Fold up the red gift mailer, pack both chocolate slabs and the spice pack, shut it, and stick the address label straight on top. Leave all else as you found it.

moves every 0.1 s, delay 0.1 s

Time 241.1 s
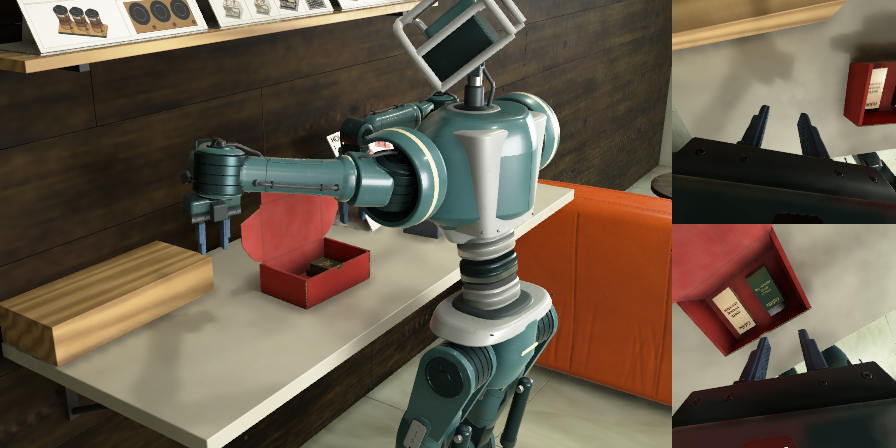C520 R505661711495600508585500552040e562605759 L431659658495600508586500552040e449592581

hold
R506496520501493501500 L510489511504513504500
R513493540503487502500 L521477522509526507500
R515491548503483504500 L526472526510530509500
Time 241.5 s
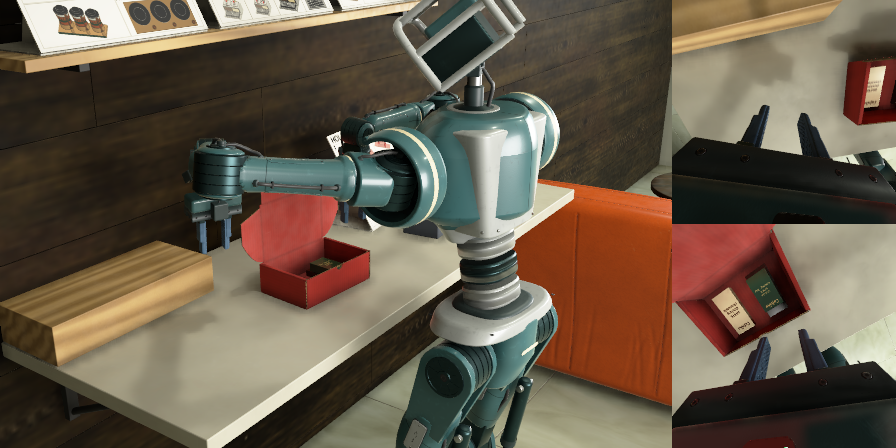C520 R506660715495600508583500556040e566605760 L432657659494599511589501545040e449591581

R512491546503480505500 L525473526510530509500
R505492540503477507500 L524474525510531508500
R499493534502473509500 L525474525510531508500e501493500
R495494528501471510500 L526473526511530508500e501492502
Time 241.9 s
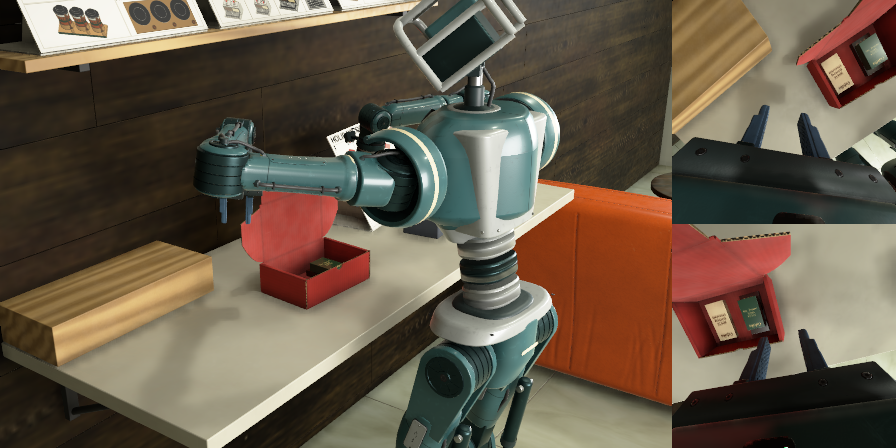C520 R511656735484598509563503578040e586604766 L444645671491595530600510500040e450590579

R493495524500470510500 L527472527511531508500
R491496519500470510500 L526473527510531508500
R490496517500470511500e521503500 L525474530509530506500
R490495515500470511500e514504499 L517481537503524499500
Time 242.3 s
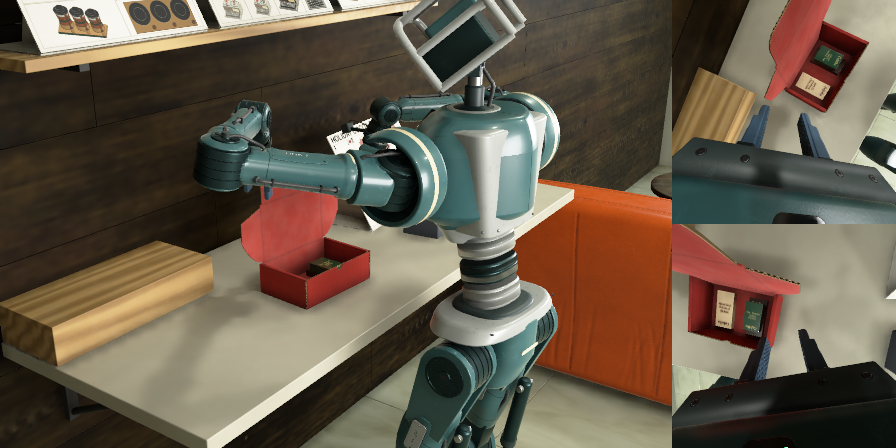C520 R508654746466594499522509597040e599606767 L455633683498588547587525458040e449587582

R490495514499470511500e509506499 L508488544496517491500
R489496514499470511500e505505500 L498496549490509485500
R490497514500471512500 L493502545488503484500e500502566
R491494514500470512500 L495501527492500489500
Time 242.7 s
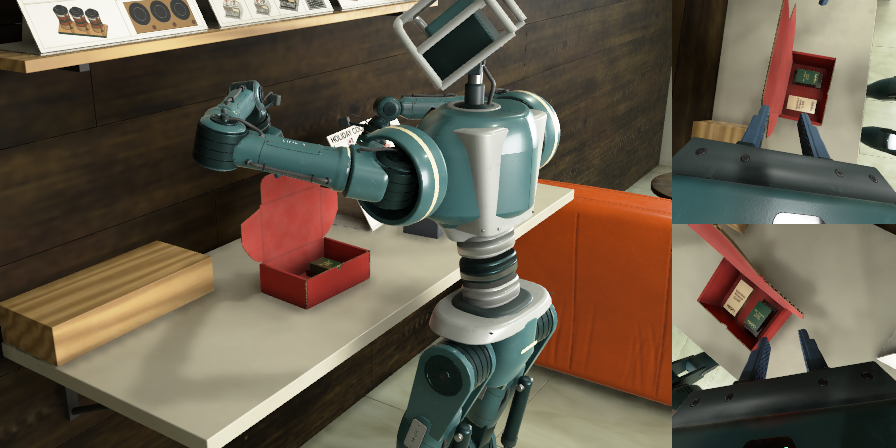C520 R504652752456587480476510597040e603608767 L459627701520589542575514435040e447584603

R492494513499470511500 L498499509
R492495512499470511500
R492496512500472511500 L498500499
R495498508500483507500
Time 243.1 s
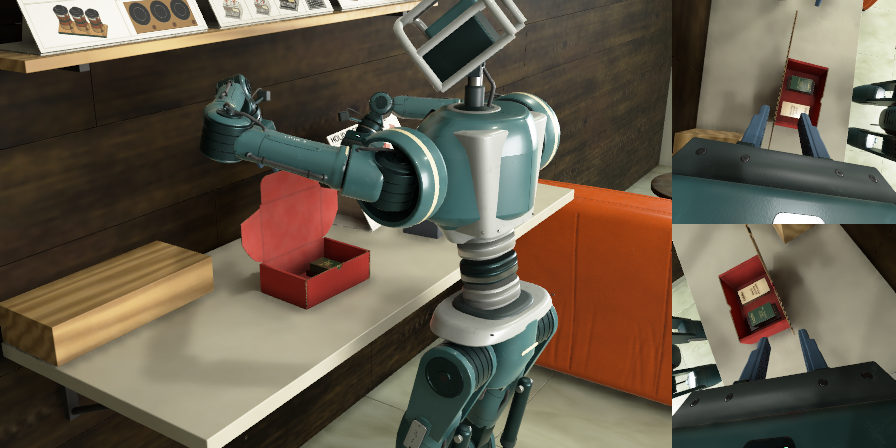C520 R500649758455579459435503576040e599611767 L458628708529589535576501435040e447584614

R498499502500494503500
hold
hold
hold
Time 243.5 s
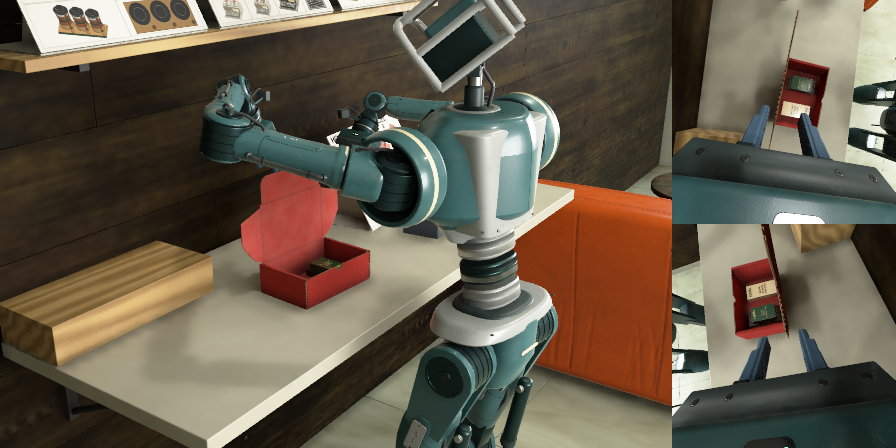C520 R499649760457576452424498565040e595613767 L458628708528589536576502435040e447584614

hold
R495509494 L502508503
R490519488500500500497 L505517507500501500497
R487523486 L506521509
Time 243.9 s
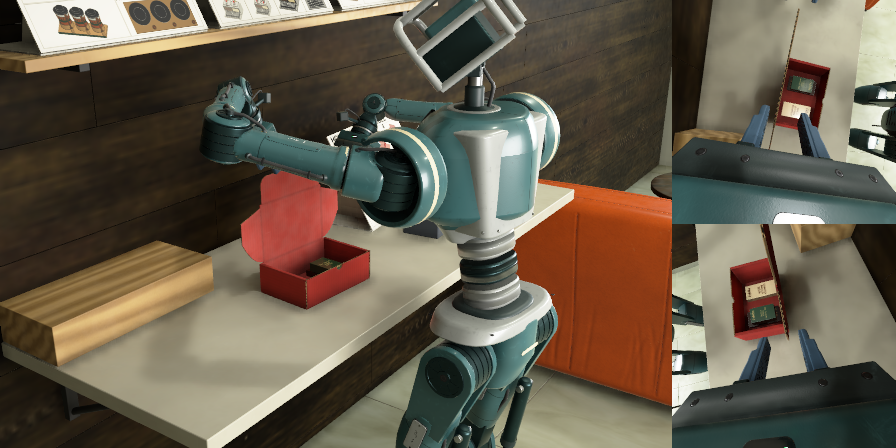C520 R498651758457576452424498565040e595613767 L459630709528589536576502435040e447585614

R487522487500501500496 L505521509
R487521487 L505520509
R489520487501500500464 L505519508500500500463
R493512492 L503511505
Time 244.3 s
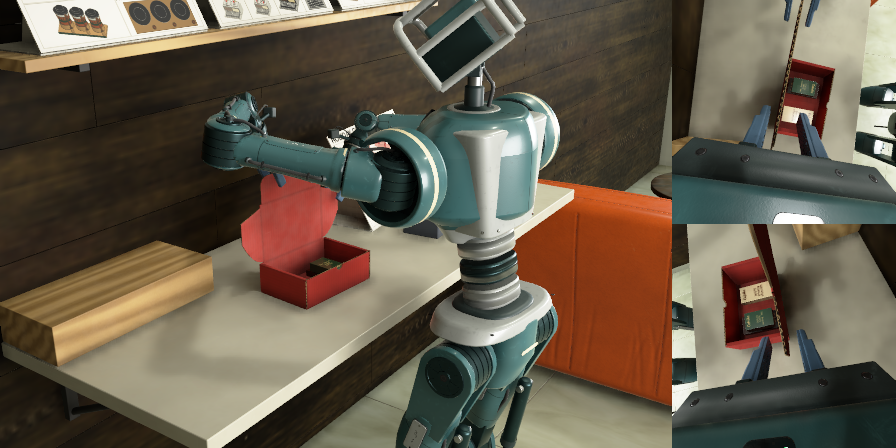C520 R492661753457576452425498566032e590618765 L461639713529589535575502434033e447589618

R498505498500500500500 L501504501
R500500500
R500499500
hold
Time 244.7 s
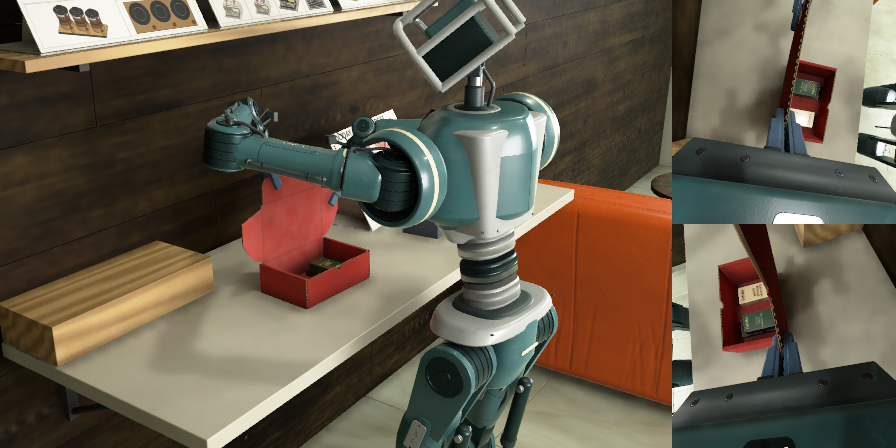C520 R491663751457577452425498566002e589620765 L461641713529589535575502434003e447590619

L501500500501500502500
L503501497508500510500e499491484
L507502494515500518500
L508503491518500522500
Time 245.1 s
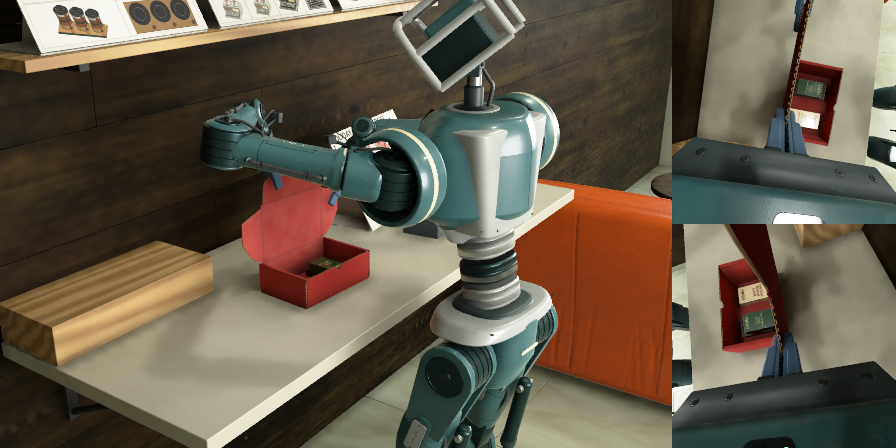C520 R491663752457577453424498565002e589620765 L462641713519588544575516436002e447589616

L508504492518501522500
L507505493517501520500
L507505494516501519500
L506506494516502519500
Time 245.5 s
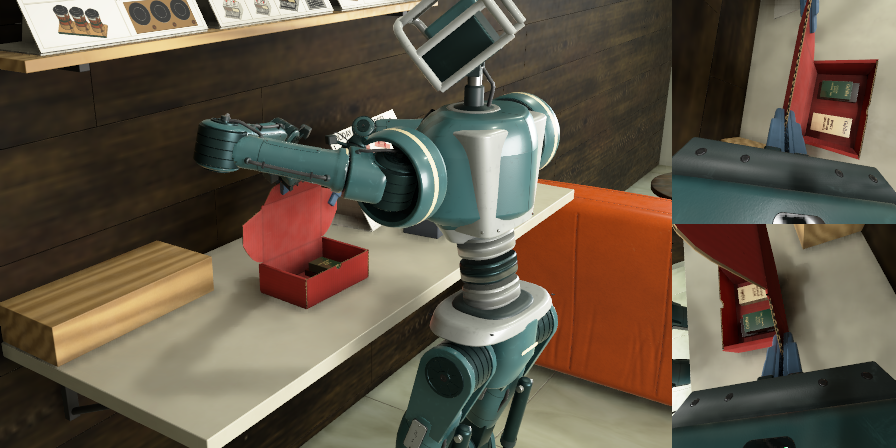C520 R491663751456577453424496565002e589620765 L465642710492574567564555446002e446586604

L505507495516502520500
L504508496516501520500
L503508497516501519500
L502508497517501520500
